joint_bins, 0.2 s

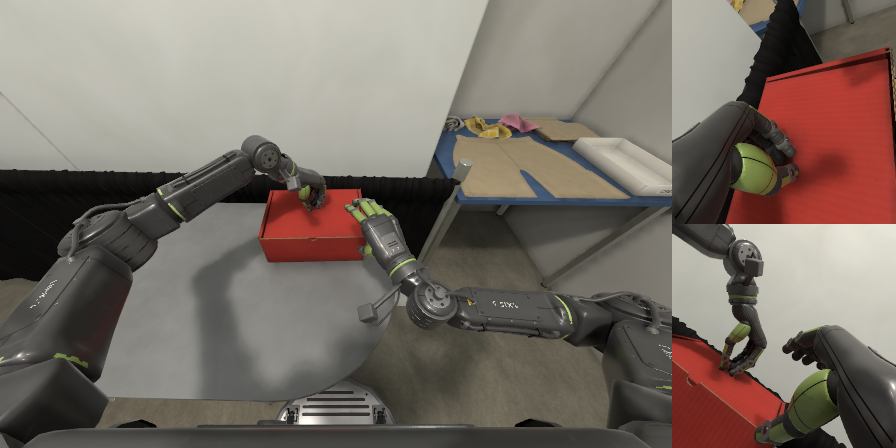R joints 48 49 -84 136 -38 -60 89, 440 -48 969, 73 35 -58, 53 25 81, 90, tips 15 -6 124, 21 100 125, 3 99 125, -13 100 122, -27 96 107. L joints 72 29 -70 80 78 -62 -8, 577 64 912, -1 0 -100, -59 81 0, 6, tips 15 -36 125, 21 -57 125, 4 -57 125, -12 -58 122, -28 -60 109. Torso joints 394. Base. Head 0 48. Camera 101 -1 1361, 67 0 -74, 0 -100 0

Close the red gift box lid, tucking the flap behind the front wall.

128 128 128 128 128 128 128 239 128 128 128 128 128 128 128 128 128 128 128 128 128 128 128 127 128 128 127 128 129 127 20 128 127 128 128 128 128 128 128 128 128 128 128 128 128 128 128 128 128 128 128 128
